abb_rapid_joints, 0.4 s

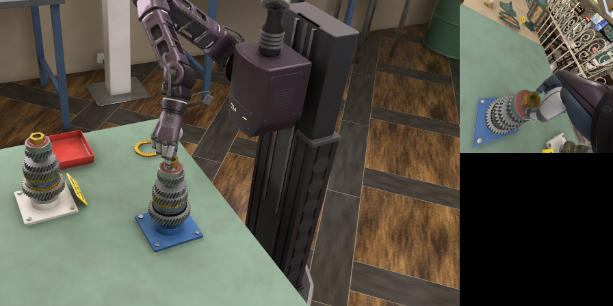R joints 131 10 -117 119 81 -37 69, 391 119 230, 0 -1 -100, 65 76 -1, 15, tips 14 20 104, 12 60 105, 5 37 55, -8 34 51, -17 33 46. Torso joints 589. Base. Camera 847 1045 992, -46 -68 -58, -86 50 10
MoveAbsJ [130.8,10.2,-116.5,119.1,80.8,-37.0,69.5], vmax, fine, tool0;
g_MoveTo 15.5;
Set_thumb [13.6,20.2,104.3];
Set_index [12.3,60.0,105.4];
Set_middle [5.4,36.6,55.4];
Set_ring [-8.0,33.6,50.7];
Set_little [-17.2,33.1,45.7];
Set_torso [588.8];
Set_base [0.0,0.0,0.0];

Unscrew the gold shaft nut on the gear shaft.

MoveAbsJ [112.1,18.3,-101.7,107.7,111.3,-43.0,-3.9], vmax, fine, tool0;
g_MoveTo 0.9;
Set_thumb [13.2,31.7,101.5];
Set_index [14.3,46.8,102.3];
Set_middle [5.4,37.0,53.3];
Set_ring [-8.0,34.5,48.1];
Set_little [-17.0,33.1,44.6];
Set_torso [590.0];
Set_base [0.1,-0.1,0.0];
